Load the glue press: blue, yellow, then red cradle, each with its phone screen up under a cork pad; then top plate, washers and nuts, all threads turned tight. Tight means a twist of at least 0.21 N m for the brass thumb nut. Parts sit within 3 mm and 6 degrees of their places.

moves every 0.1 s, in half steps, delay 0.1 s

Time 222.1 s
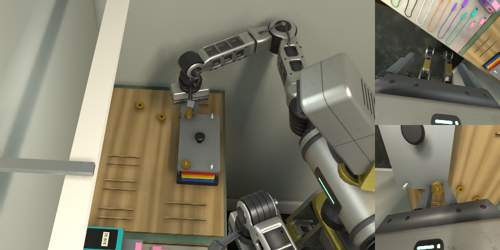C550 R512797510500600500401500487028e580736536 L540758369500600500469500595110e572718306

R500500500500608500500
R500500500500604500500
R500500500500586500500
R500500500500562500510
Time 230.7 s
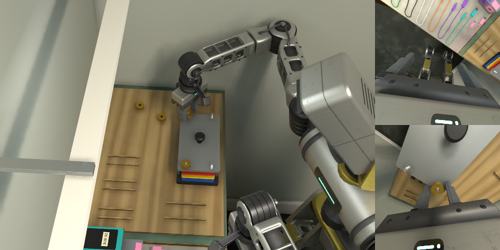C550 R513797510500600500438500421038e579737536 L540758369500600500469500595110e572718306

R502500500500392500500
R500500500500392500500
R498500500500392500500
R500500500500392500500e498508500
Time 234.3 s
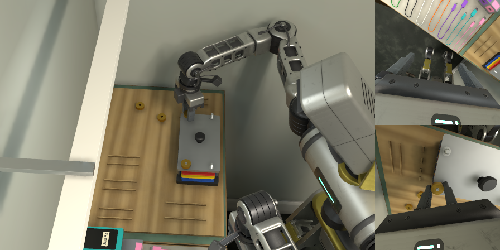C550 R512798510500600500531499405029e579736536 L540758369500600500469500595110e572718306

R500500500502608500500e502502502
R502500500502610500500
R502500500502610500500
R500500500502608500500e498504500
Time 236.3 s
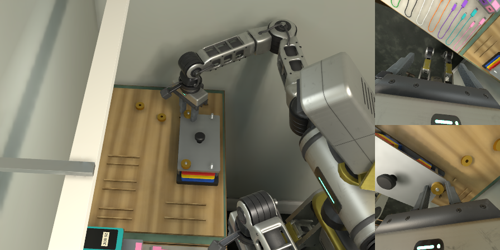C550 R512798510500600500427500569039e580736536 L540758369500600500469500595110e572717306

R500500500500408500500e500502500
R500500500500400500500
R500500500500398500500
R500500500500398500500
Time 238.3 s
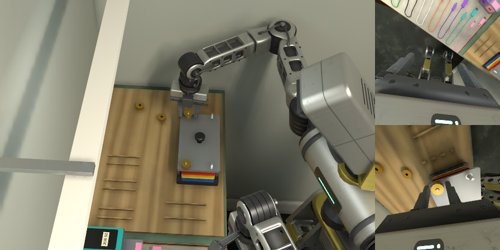C550 R512798510500600500600500493039e579737536 L540758369500600500469500595110e572718306

R500500500500398500500e498508500
R500500500500398500500
R500500500500398500500
R500500500500398500500
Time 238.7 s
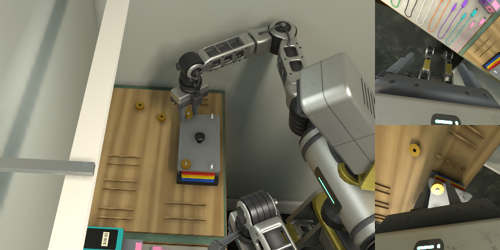C550 R512798510500600500576500565039e580737536 L540758369500600500469500595110e572718306

R500500500500400500500
R500500500500418500500
R500500500500442498500
R500500500500470498500
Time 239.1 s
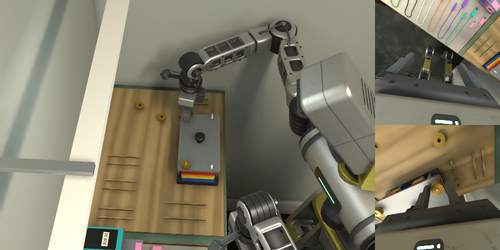C550 R513798510500600500519500598039e580736536 L540758369500600500469500595110e572718306

R500500500500490500500
hold
R500500500500502500461
hold
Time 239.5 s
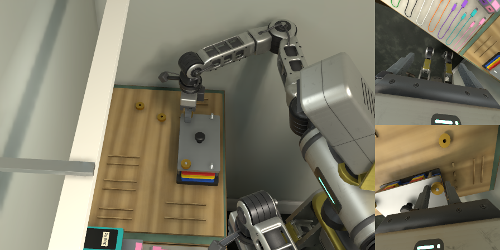C550 R513798510500600500510500600036e580736536 L540758369500600500469500595110e572718306

hold
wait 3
R500500500500522500500
R500500500502546500500e498504500
R500500500502572500500
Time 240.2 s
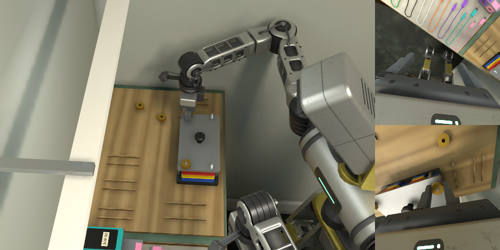C550 R512798510500600500517500599029e580736536 L540758369500600500469500595110e572718306

R500500500500592500500
R500500500502600500500
R500500500502602500500e498504500
R500500500502602500500
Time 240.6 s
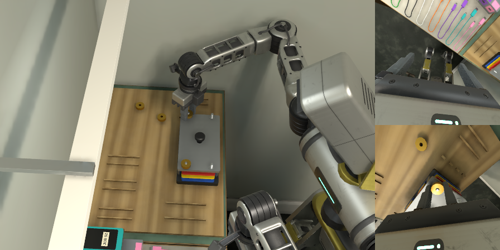C550 R512798510500600500573500568029e579736536 L540758369500600500469500595110e572718306

R500500500500598500500
R500500500500574500500
R500500500500548500500
R500500500500536500500
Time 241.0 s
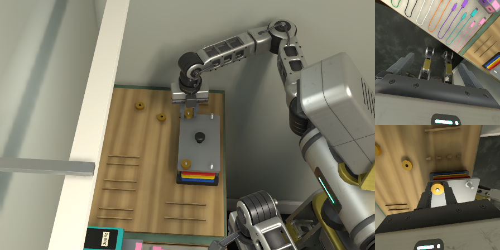C550 R512798510500600500600500506029e579736536 L540758369500600500469500595110e572718306

R500500500500534500500
R500500500500534500500e498508500
R500500500502538500500
R500500500502562500500
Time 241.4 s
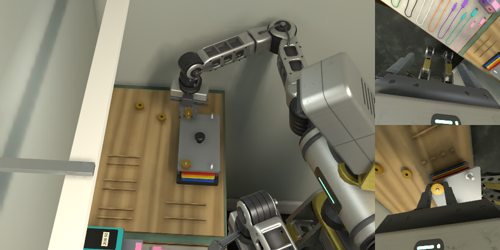C550 R512798510500600500598500479029e579737536 L540758369500600500469500595110e572717306

R500500500500588500500
R500500500500600500500
R500500500500602502500
R500498500500602502500e500506500
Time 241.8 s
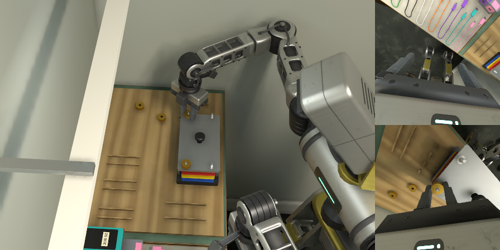C550 R512798510500600500569500427029e579736536 L540758369500600500469500595110e572717306

R500498500502598500500
R500500500500500500500
hold
hold
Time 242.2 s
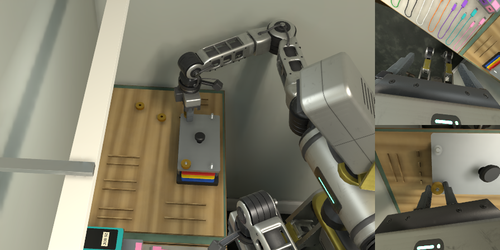C550 R512798510500600500529500404029e579737536 L540758369500600500469500595110e572718306

hold
hold
R500500500500504500500
R500500500500522500500
R500500500500546500500
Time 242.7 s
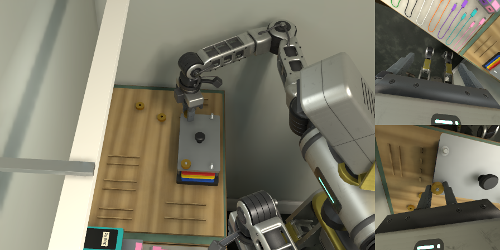C550 R512798510500600500536500407029e579737536 L540758369500600500469500595110e572718306

R500500500500572500500
R500500500500594500500
R500500500500602500500e502506502
R500500500500606502500
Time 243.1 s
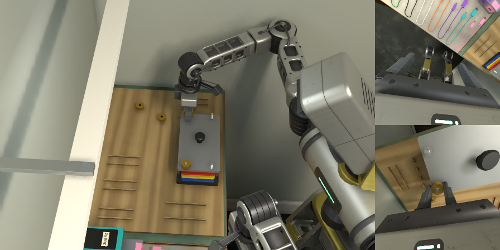C550 R512798510500600500485500401027e579736536 L540758369500600500469500595110e572718306

R500500500500608502500
R500500500500606500500
R500500500500586500500
R500500500500562500508
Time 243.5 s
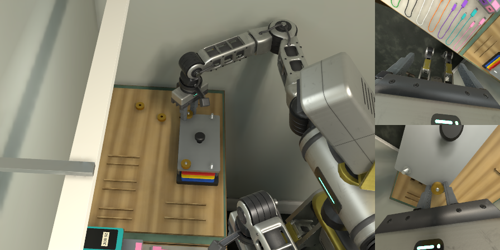C550 R512798510499600500420499440030e580736536 L540758369500600500469500595110e572718306

R500500500500534500500
hold
hold
hold
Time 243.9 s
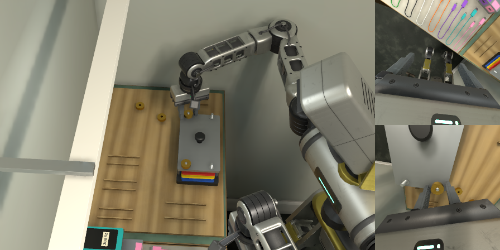C550 R512798510499600500406499466038e580736536 L540758369500600500469500595110e572718306

hold
R500490500
R500480500
R500476500
R500476500500500500503
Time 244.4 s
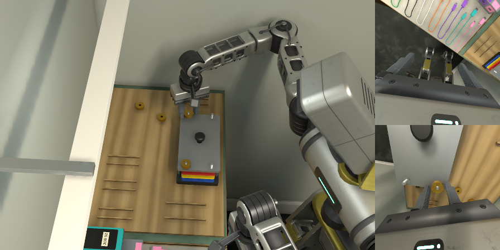C550 R512796510499600500406499465038e580736536 L540758369500600500469500595110e572718306

R498482502500496500500
R497490505500488500500
R494496509500480498500
R493500516500474498500
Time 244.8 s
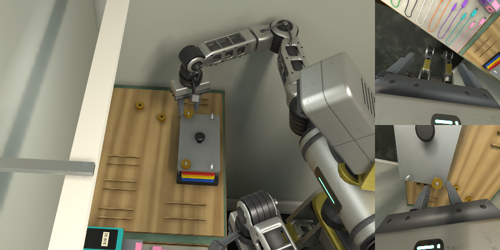C550 R512792510499600500408499461041e580736536 L540758369500600500469500595110e572718306

R491504520500470500500e498506500
R490504522500466500500e498508500
R488504523500464500500
R488508523500464500500
